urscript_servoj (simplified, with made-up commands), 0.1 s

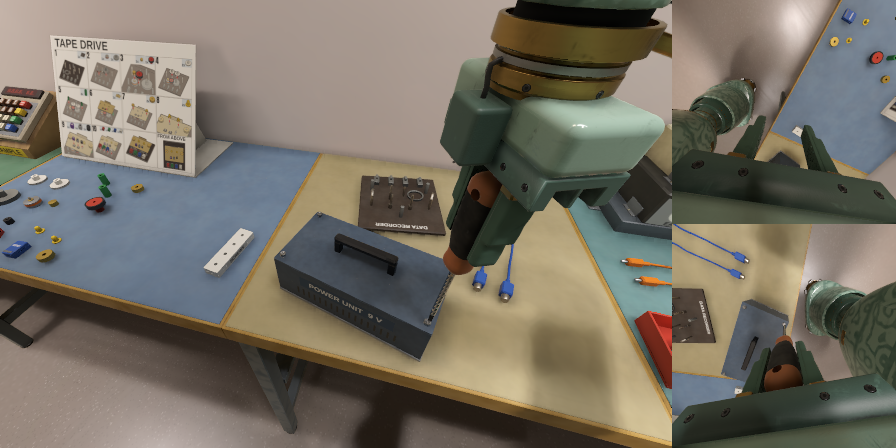R joints 150 35 -102 119 -82 104 128, 377 -116 1081, 0 1 -100, -99 -13 0, 33. L joints 148 64 -101 101 -127 152 -113, 439 361 1123, -1 -1 -100, 100 0 -1, 50. Torso joints 215. Base. Head 0 43. Camera 204 0 1254, 73 0 -68, 0 -100 0
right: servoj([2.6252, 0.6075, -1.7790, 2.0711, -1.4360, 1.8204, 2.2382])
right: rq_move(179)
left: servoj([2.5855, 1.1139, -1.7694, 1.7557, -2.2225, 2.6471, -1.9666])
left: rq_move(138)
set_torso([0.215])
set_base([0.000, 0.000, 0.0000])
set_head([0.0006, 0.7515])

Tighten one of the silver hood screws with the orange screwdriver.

right: servoj([2.6066, 0.6016, -1.7596, 2.0594, -1.4579, 1.8495, 1.8041])
right: rq_move(255)
left: servoj([2.5858, 1.1153, -1.7693, 1.7571, -2.2226, 2.6474, -1.9665])
set_base([0.000, 0.000, 0.0002])
